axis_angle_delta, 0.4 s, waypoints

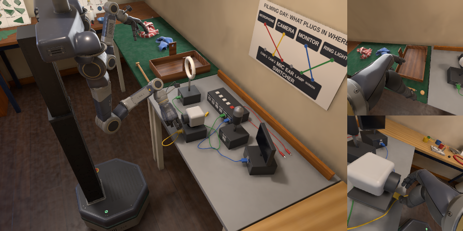R 424 -246 98, 31 -6 -95, -10 -99 3, 29, tips 15 25 124, 23 69 126, 6 69 125, -10 40 66, -21 39 60. L 441 331 361, 24 -35 -91, -82 -57 0, 96, tips 15 12 123, 23 -106 124, 6 -106 125, -10 -39 72, -21 -38 70. Base. Camera 23 -1111 1011, 30 68 -67, 91 -41 -1

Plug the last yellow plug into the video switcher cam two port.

right position: -0.1 -0.2 0.5; rotation: 0.31 0.04 0.95 1.0; thumb: 0.0 0.0 0.0; index: 0.0 0.0 0.0; middle: 0.0 0.0 0.0; little: 0.0 0.0 0.0
left position: 0.2 -0.1 -0.1; rotation: 0.11 -0.11 0.99 1.3; gripper: 9.3; thumb: 0.0 -0.9 0.2; index: 0.0 0.8 0.2; middle: 0.0 0.5 0.0; ring: 0.0 -0.1 -0.6; little: 0.1 -0.1 -1.1
base: 0.0 0.0 0.0
